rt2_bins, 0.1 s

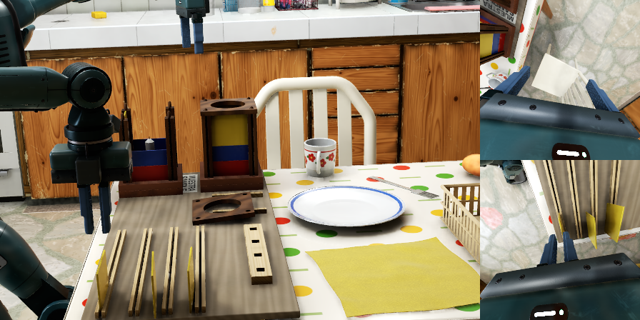R 344 -427 130, -1 0 -100, 100 -1 -1, 13. L 486 371 279, 1 0 -100, -26 97 0, 110. Base. Camera 515 -1469 532, 4 96 -29, 100 -5 -3

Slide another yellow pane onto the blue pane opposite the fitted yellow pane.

0 128 127 123 128 128 128 224 128 128 128 128 128 128 0 128 128 128
